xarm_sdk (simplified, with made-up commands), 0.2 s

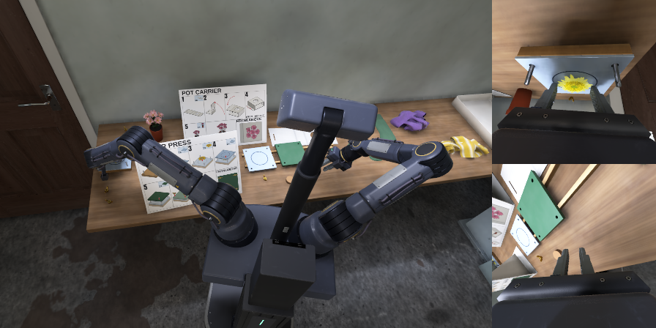R 446 -219 95, 10 47 -88, -21 -85 -48, 20. L 376 750 39, 66 9 -75, -14 99 0, 64. Base. Camera -432 138 1172, 61 0 -79, 12 -99 9
right.set_servo_cartesian([446.3, -218.7, 95.0, -151.2, 0.7, -13.4])
right.set_gripper_position(153)
left.set_servo_cartesian([375.6, 749.6, 39.2, 180.0, 41.8, -171.9])
left.set_gripper_position(496)
base.move(0.0, 0.0, 0.0)

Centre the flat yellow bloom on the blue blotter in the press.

right.set_servo_cartesian([446.3, -218.8, 95.0, -151.1, 0.7, -13.4])
left.set_servo_cartesian([375.5, 749.5, 39.3, 179.9, 41.9, -172.0])
left.set_gripper_position(635)
base.move(0.0, 0.1, 0.0)
